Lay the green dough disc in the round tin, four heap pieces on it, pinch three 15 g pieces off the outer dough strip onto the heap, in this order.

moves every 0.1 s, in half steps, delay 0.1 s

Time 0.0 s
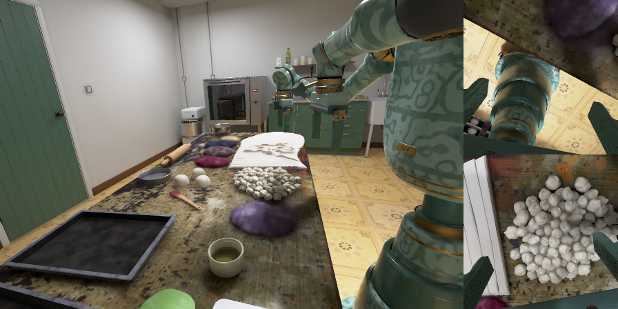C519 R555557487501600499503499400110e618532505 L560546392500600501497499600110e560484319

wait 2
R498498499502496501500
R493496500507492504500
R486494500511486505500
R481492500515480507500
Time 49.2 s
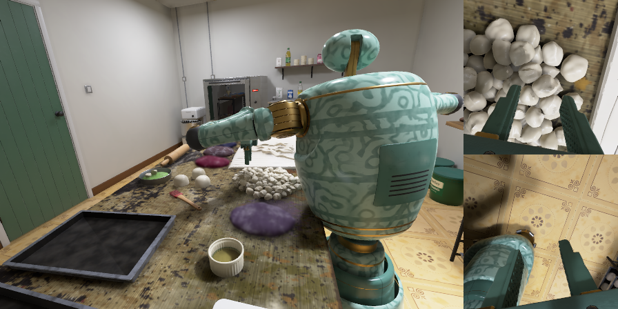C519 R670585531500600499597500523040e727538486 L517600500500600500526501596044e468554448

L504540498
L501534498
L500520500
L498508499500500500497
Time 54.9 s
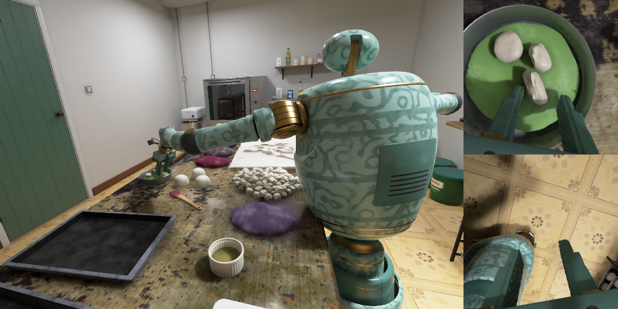C519 R670585531500600499597500523040e727538486 L408604510466592520551500586038e464551436

L545426474
L564440474499500497500
L581456473496500495500
L594478474495500492500
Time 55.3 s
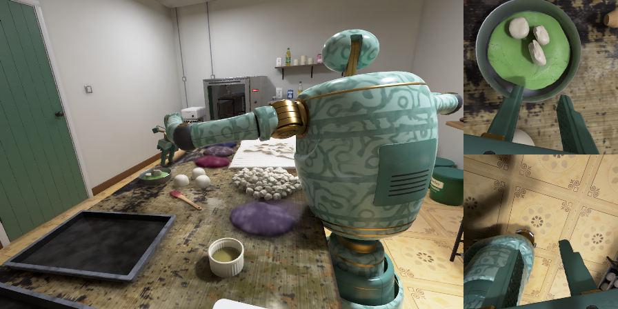C519 R670585531500600499597500523040e727538486 L421591504467593519551500586038e462543424

L603496479495500490503
L604504481493500489500
L604504481493500489500
L604502481494500487500
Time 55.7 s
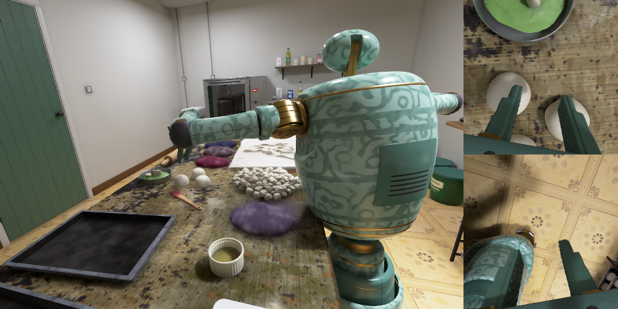C519 R670585531500600499597500523040e727538486 L444591499473595515551500586041e461540418

L604502481496500488500
L604504481495500490500
L605504479493500489500
L604502481493500489500
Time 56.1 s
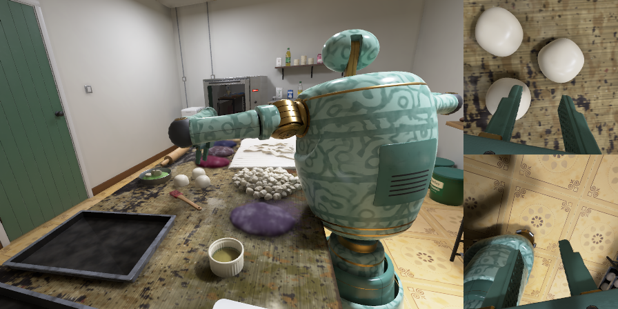C519 R670585531500600499597500523040e727538486 L466591495481597512551500586041e461539417

L603502482493498489500
L604502481493498489500
L606504482495500490500
L606504482495500490500
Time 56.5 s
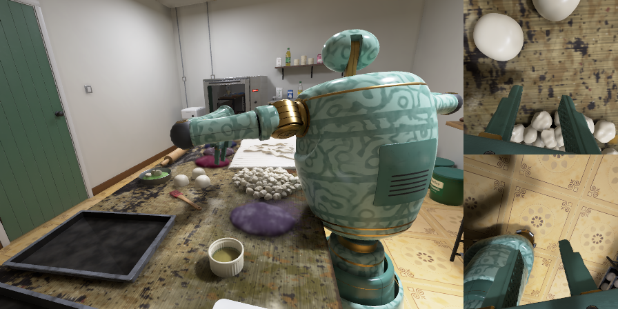C519 R670585531500600499597500523040e727538486 L489592491488599507550500586041e461543423

L606502482496500488503
L606502482494500487500
L604502481493500489500
L606502482495500490500
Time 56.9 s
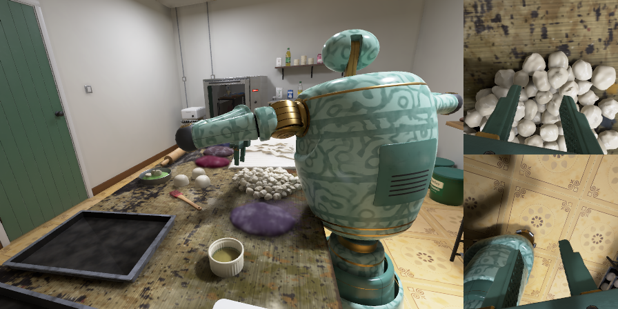C519 R670585531500600499597500523040e727538486 L512593487495600503551500586044e463548434

L598502483495500490500
L562500487
hold
hold
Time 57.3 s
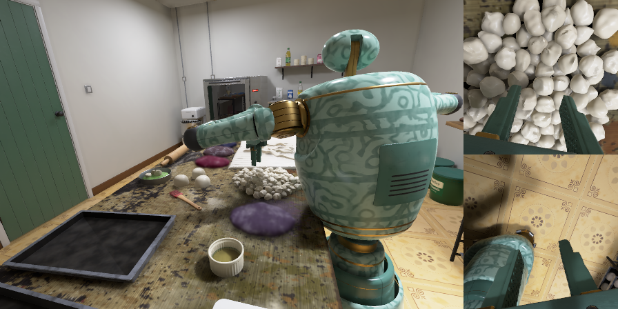C519 R670585531500600499597500523040e727538486 L525593484499600500551500586044e466551444

L500500500
L502504501
L504528500
L506552501
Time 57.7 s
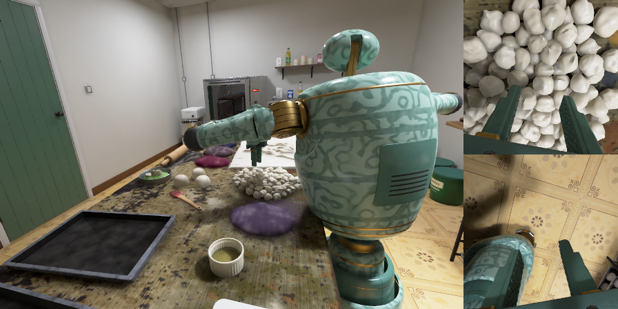C519 R670585531500600499597500523040e727538486 L525596484500600500551500586044e466552444

L506554501
L504546500
L503540499
L501534498
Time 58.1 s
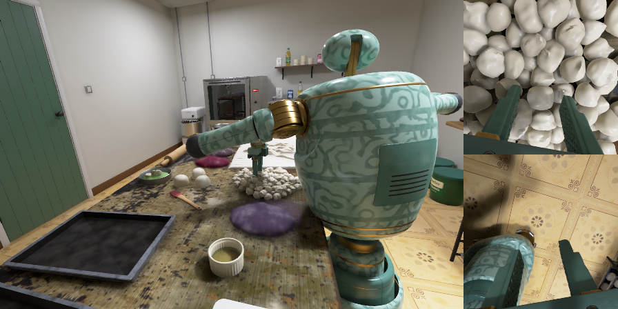C519 R670585531500600499597500523040e727538486 L526606485500600500550500586044e468559443

L499520497
L502508497
L502506497500500500472
hold
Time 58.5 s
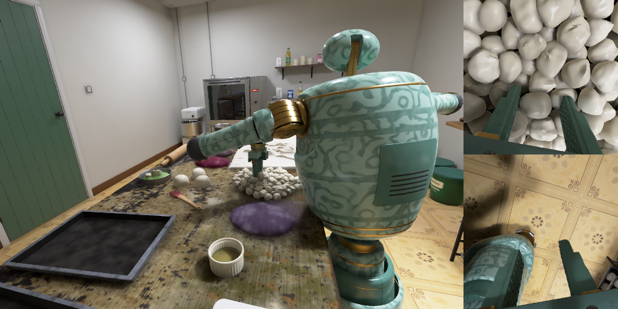C519 R670585531500600499597500523040e727538486 L526609485499600500551500586024e468560442

L499504497
L499502497501500498495
L499498497
L501480498
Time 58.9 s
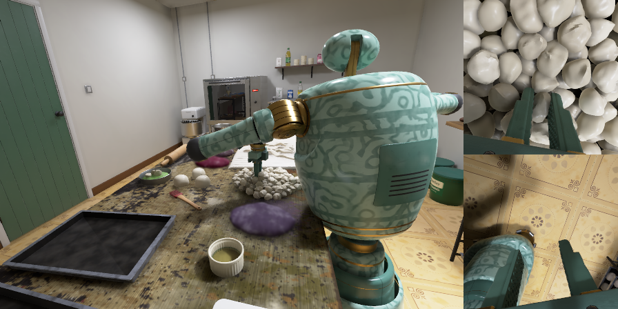C519 R670585531500600499597500523040e727538486 L526609485500600501551499586016e468560441

L500458500
L500448500
L500446500500500500496
L500446500500500500509
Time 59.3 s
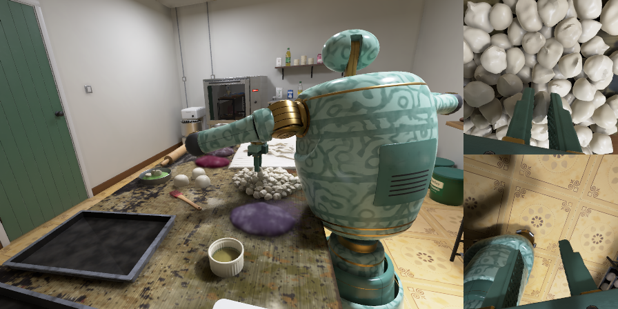C519 R670585531500600499597500523040e727538486 L526599485500600501551499586015e467554444

L500452500
L500470500
hold
hold
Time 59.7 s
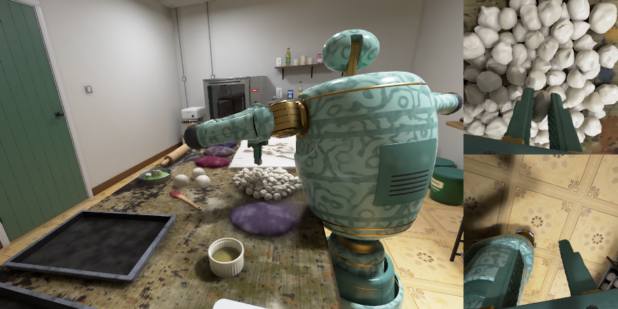C519 R670585531500600499597500523040e727538486 L526592485500600501551499586017e466549446

hold
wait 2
L456498503501500503500
L409498506503500507500
L391500507504500509500
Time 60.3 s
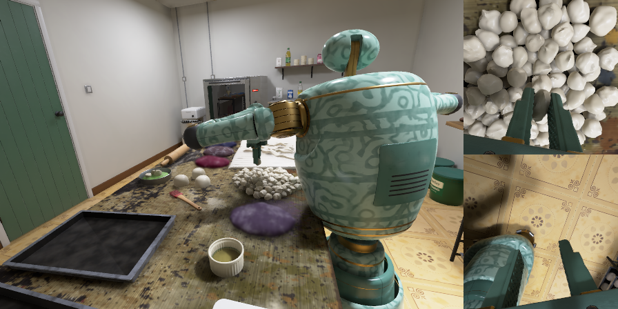C519 R670585531500600499597500523040e727538486 L517592486498600502551500586016e463547437

L393500508504500509500
L395498510505500510500
L395496510505500510500
L392496510505500510500
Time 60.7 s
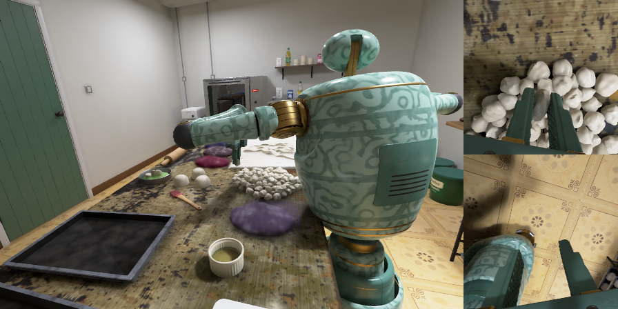C519 R670585531500600499597500523040e727538486 L496592488492600505551500586016e461542423

L393498508505500508500
L393498508505500508500
L395498510505500510500
L395498510505500510500
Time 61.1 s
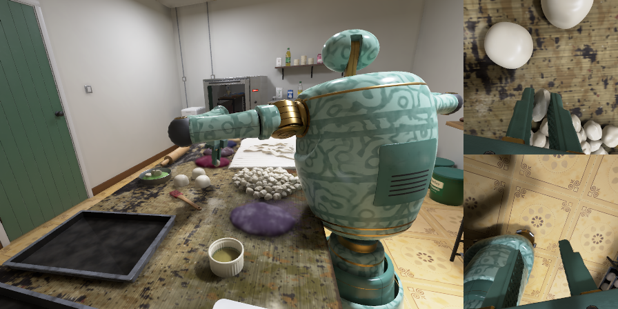C519 R670585531500600499597500523040e727538486 L473592490487599508551500586016e461537415

L397498511506500509500
L397498511506500509500
L395498510504500509500
L395498510504500509500
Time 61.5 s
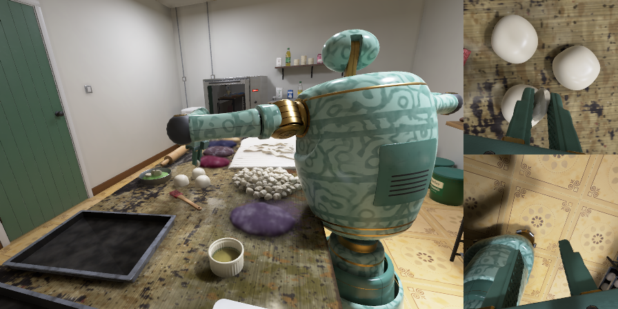C519 R670585531500600500597500523040e727538486 L449591492480597512551500586016e462536413

L397498511506500509500
L395498512506500509500
L395498512506500509500
L399502514505500510500
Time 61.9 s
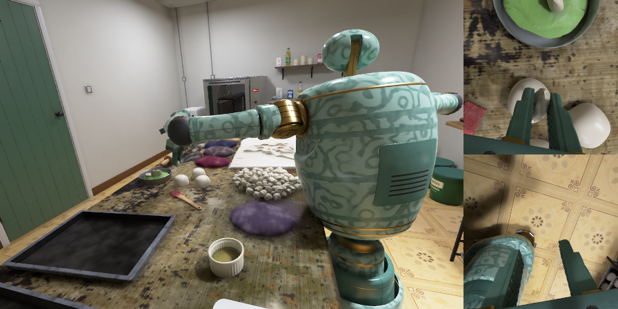C519 R670585531500600500597500523040e727538486 L426591494475596515551500586016e461539417

L404510513505500510500
L422530515505500508500
L442550518
L461560518
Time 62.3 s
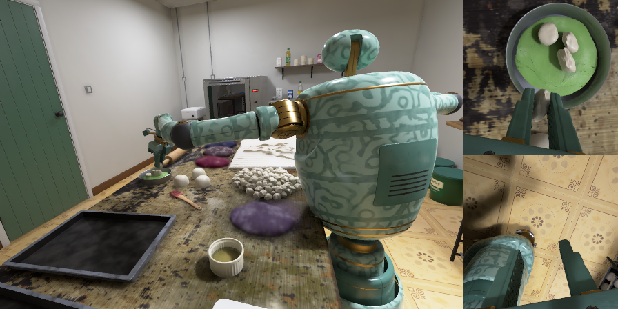C519 R670585531500600500597500523040e727538486 L406596497470594518551500586016e462545427

L475562517
L487552513
L495540508502500501522
L500524504
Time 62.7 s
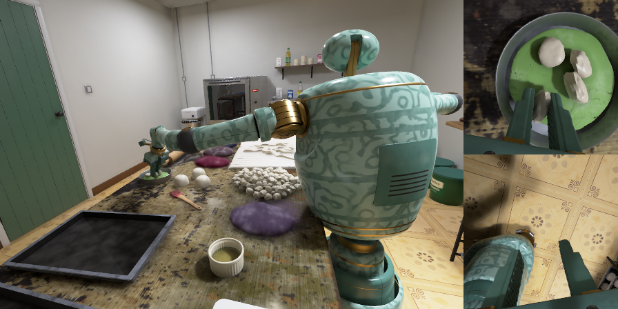C519 R670585531500600499597500523040e727538486 L401608500469593518551500586021e464551434

hold
hold
hold
hold
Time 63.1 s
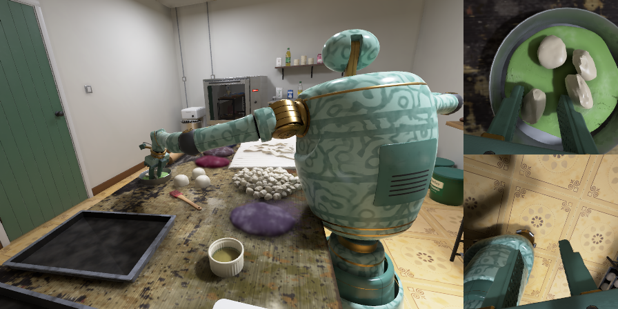C519 R670585531500600499597500523040e727538486 L401610500469593519551500586038e464551434

R479504499489508498497 L511472497
R457506497478516498496 L520444494
R450506497474520496500 L530432486
R448506496473520495500 L542428479
